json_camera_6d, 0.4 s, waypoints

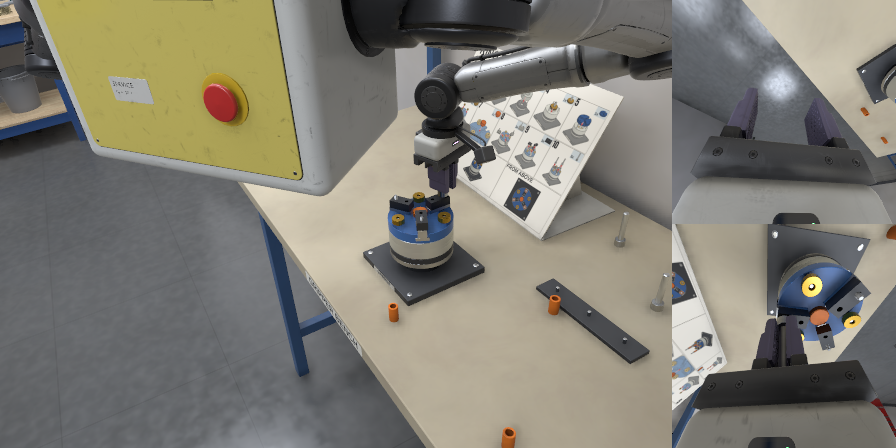R 193 -76 985, 12 81 57, -72 46 -51, 9. L -150 -166 1078, 11 81 58, 88 19 -44, 60. Base. Camera 698, -11 -81 -58
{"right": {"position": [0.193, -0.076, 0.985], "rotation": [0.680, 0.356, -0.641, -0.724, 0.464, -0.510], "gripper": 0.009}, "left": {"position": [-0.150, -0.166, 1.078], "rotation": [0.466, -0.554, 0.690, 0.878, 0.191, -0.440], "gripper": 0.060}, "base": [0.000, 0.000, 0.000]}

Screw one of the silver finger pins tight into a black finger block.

{"right": {"position": [0.193, -0.076, 0.985], "rotation": [0.367, 0.501, -0.784, -0.923, 0.300, -0.240], "gripper": 0.000}, "left": {"position": [-0.150, -0.166, 1.078], "rotation": [0.466, -0.554, 0.690, 0.878, 0.191, -0.440], "gripper": 0.060}, "base": [0.000, 0.000, 0.000]}
